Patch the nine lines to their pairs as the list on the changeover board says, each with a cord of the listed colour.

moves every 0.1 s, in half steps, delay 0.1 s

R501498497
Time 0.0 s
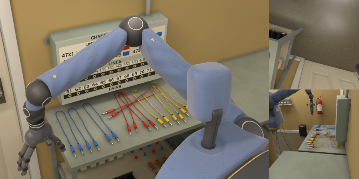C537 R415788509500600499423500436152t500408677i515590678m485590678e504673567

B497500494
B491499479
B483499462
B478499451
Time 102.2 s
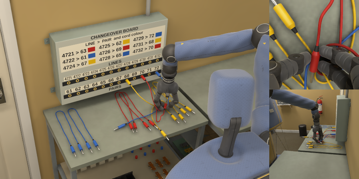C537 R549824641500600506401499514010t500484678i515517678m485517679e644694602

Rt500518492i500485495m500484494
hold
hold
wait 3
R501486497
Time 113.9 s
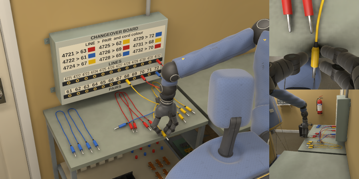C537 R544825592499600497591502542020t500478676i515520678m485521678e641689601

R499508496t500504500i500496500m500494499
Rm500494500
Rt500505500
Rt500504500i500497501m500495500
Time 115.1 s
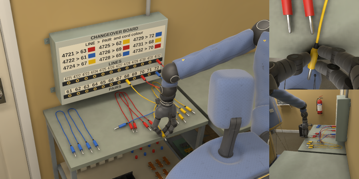C537 R543825592498600498591503542008t500483676i515515676m485512678e642690601

hold
hold
R501492497499502498500
R502474499499506496500e498484494
R497450508499514496500e497468488
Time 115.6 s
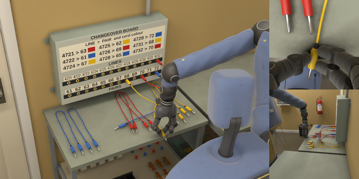C537 R544823592499600497591502540008t500484676i515515677m485512678e642688601

R490434519499522496500
R482430546499538496500
R475432572499552496500
R473440584499560498500
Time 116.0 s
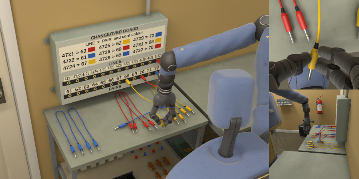C537 R540809603500600495599500513008t500484676i515515677m485512678e641682598

R474448586502564499500e487494499
R481452576502566499500e489496500
R487452563502568499500e496498500
R493454552502568499500
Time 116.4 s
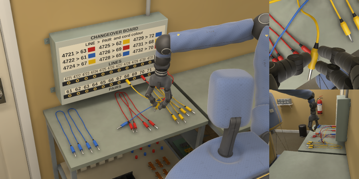C537 R536798620498600495593500463008t500484676i515515677m485512678e640680598

R495456547502566499500
R497456546502566499500
R499456546502566499500e497494499
R499456546502568499500e489470489
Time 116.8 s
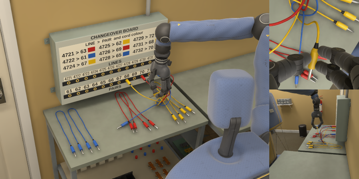C537 R536789632497600497562500422008t500484676i515515677m485512678e640680598

R498456544502566499500e485472489
R497460542502566499500e490492497
R500466539502566499500e488488496
R502472538502568499500e484480493
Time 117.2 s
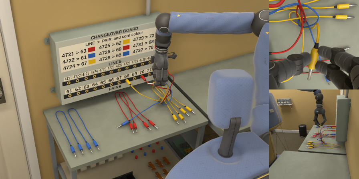C537 R536780642496600499515499401008t500484676i515515677m485512678e637674596

R501474534502568499500e488492496
R501478530503566501500e491506504
R503484529502566499500e491510506
R503484529502568499500e482492498
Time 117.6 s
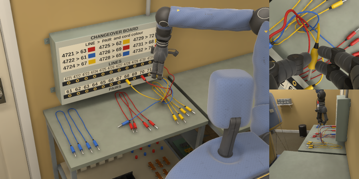C537 R537776649496600502464500407008t500484676i515515677m485512678e635673595

R500484532502566499500e476492499
R494486539500564500500e470506506
R489496548500560500500e461518511
R486500546502542499500
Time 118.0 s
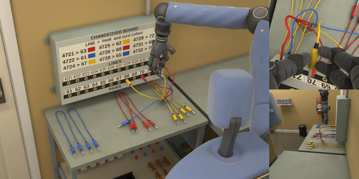C537 R536775659497600503424500435008t500484676i515515677m485512678e629673596

R484502536502522499500
R490502517502508499500
hold
R500494496
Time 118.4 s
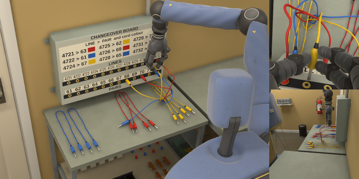C537 R534776665498600503418500443008t500484676i515515677m485512678e624674597

hold
hold
hold
R497500503
R494502511
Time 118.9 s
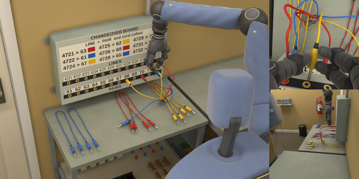C537 R534775665498600504418500443008t500484676i515515677m485512678e624675597

R493502516
R491500514
R491496514t500513495i500490497m500488495
R491496514
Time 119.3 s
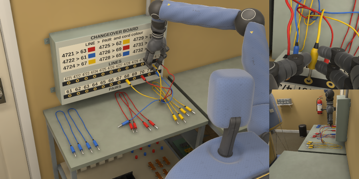C537 R532776668498600504418500443008t500484676i515515677m485512678e620676598

R491496514501502502500
R490496513503504501500
R492496512
Rt500504499i500495498m500492497
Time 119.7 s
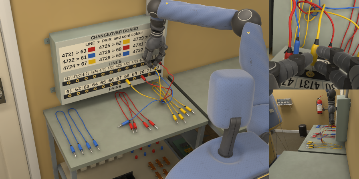C537 R531775672497600504417500444000t500490673i515511676m485508676e617676598

Rt500502500i500498500m500497499
Rm500496499
Rt500503499i500498499
R499504498t500499501i500501500m500500499
Rt500494502i500504501m500505501
Rt500487503i500510502m500513502
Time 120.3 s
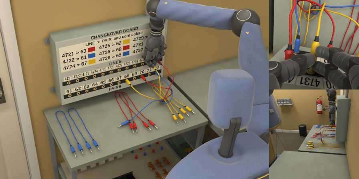C537 R531775672497600505417500444000t500490673i515512676m485509676e617676598

Rt500485504i500510502m500513502
Rt500487503i500508501m500510501
Rt500494501i500503500m500504500
Rt500499500i500501500
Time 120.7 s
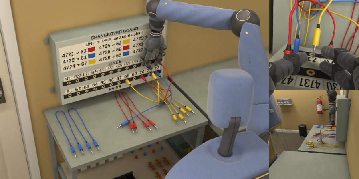C537 R530776672497600504417500444024t500475677i515522678m485522678e617677598

R501496493501500502500t500502499
R506504487511502506500
R511510478520502513500
R514508475524502518500t500501500e610514499
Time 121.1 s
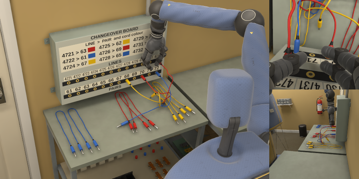C537 R532778670493599512416501445023t500476676i515522678m485522678e629677598

R512506476524502518500e597514496
R504504483515502511500
R497500493506500504500
hold
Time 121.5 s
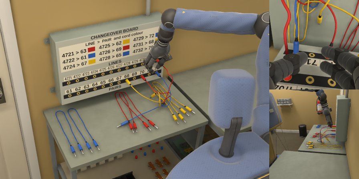C537 R533779668485596525416501446022t500477676i515522678m485522678e641678597

hold
hold
hold
R503496497
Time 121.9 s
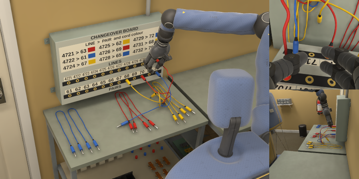C537 R533779668485596524416500446022t500477676i515522678m485522678e642678597

R503494497
hold
hold
hold
R505490485495500498500t500499500i500501500m500501500
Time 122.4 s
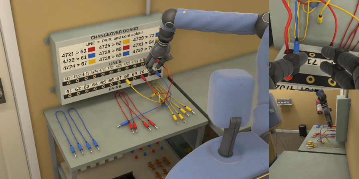C537 R533779668485596524416500446022t500477676i515522678m485522678e642678597

R510484470489500494500
R516480448482502488500
R523484428479504485500
R528504414482506488500e501494497
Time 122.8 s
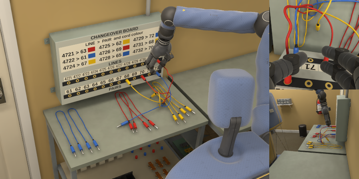C537 R536776659491598515415500447024t500476676i515523678m485523678e641675596

R532528408486510491500e519506499
R532540414489510494500e525518503
R527540427491510495500e526522505
R519530445e519518505
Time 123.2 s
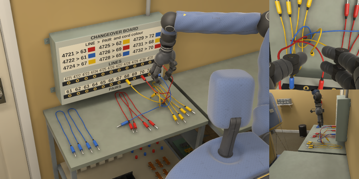C537 R543782641497600506412500453024t500476676i515523678m485523678e646677595

R510520461495504498500
R504508479
hold
R499498498500500500500
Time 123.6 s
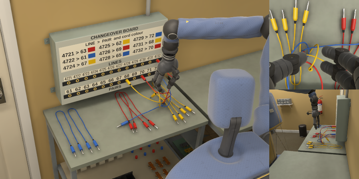C537 R545787634498600504411500455024t500476676i515523678m485523678e648679596

hold
R497498499500502500500
R483502507500512500500
R469508514500524500500
R462510517500530500500e451496507
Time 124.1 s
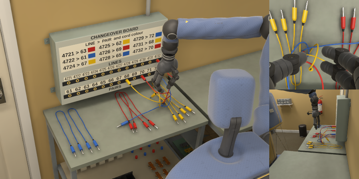C537 R543787636498600504408500461024t500476676i515523678m485523678e644680597

R464508517500528500500e451482500
R480502508502516499500e470488499
R494498500e492500501
Re501504502
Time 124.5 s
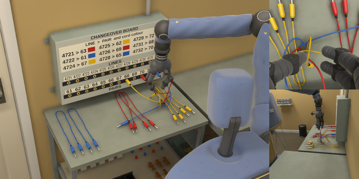C537 R537790639500600504403501477024t500476676i515523678m485523678e637676597

hold
hold
hold
R497498497
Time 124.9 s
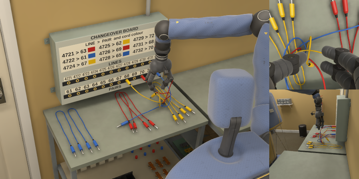C537 R537790639499600504403500476024t500476676i515523678m485523678e637676597

R495498498
hold
hold
hold
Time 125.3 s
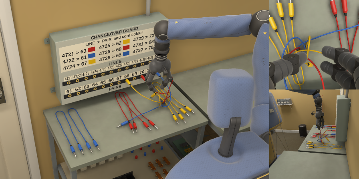C537 R537790639499600504403500476024t500476676i515523678m485523678e636676597

R504506505498504501500t500501500i500499500m500499500
R505518513497506499500t500505499i500496499m500495499
R509534522496508500500t500502499i500498499m500498499
R510544526496508500500t500507498i500494499m500495499
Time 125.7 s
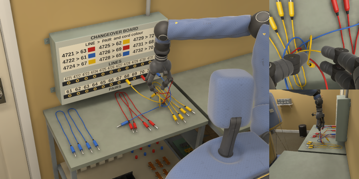C537 R538794642500600502402500480019t500479676i515520677m485520677e636680598

R509544518496506500500t500499501i500500501m500501501
R502536506i500501501m500501501e491522510
R500528500
R499518498
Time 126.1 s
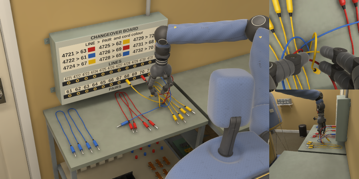C537 R539803645500600500401500483019t500479677i515520678m485520678e635685600

R499508496
hold
R499498498
Rt500504500i500496500m500496500
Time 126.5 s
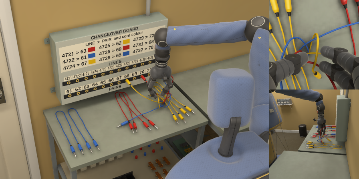C537 R539805645500600500401500483019t500479677i515520678m485520678e635686601

Rt500505500i500495500m500495500
Rt500505500i500495500m500495500
Rt500505500i500495500m500495500
Rt500505500i500495500m500495500
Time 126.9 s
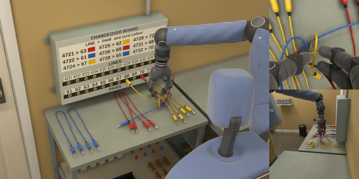C537 R539805645500600500401500483009t500484677i515515678m485515678e635686601

Rt500505500i500495500m500495500
Rt500505500i500495500m500495500
Rt500505500i500495500m500495500
Rt500505500i500494500m500494500
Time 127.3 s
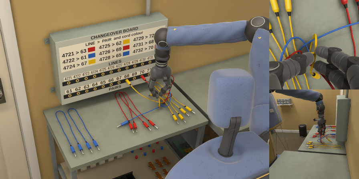C537 R539805645500600500401500483000t500489677i515510679m485510679e635686601

Rt500506499i500494499m500494499
Rt500504499i500496499m500496499
Rt500508496i500494497m500493497
Rt500513494i500490496m500489495
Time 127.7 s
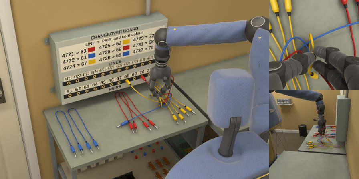C537 R539805645500600500401500483000t500490678i515507679m485509679e635686601

Rt500517492i500488494m500486494
hold
Ri500489495
hold
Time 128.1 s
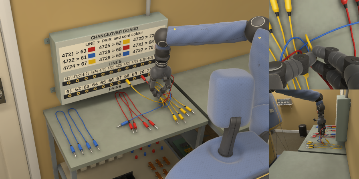C537 R539805645500600500401500483000t500492677i515506678m485506678e635686601

Rm500489495
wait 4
R501496497
Rt500514493
hold
hold
R501482491502502499500
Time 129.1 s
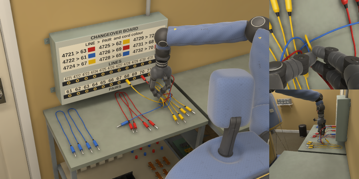C537 R539805645500600500401500483000t500493677i515505678m485506678e635686601

R503468481504500500500
R507464463507496501500
R511472446507490501500
R512492439506486500500e529490491
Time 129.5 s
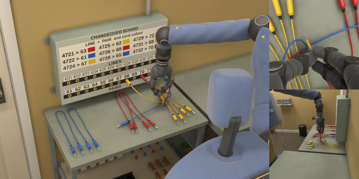C537 R541799640499600504402500481000t500493677i515505678m485506678e641682599

R510514438504486500500e524500495
R509526441503486501500
R511532442503484501500
R510538444503486501500
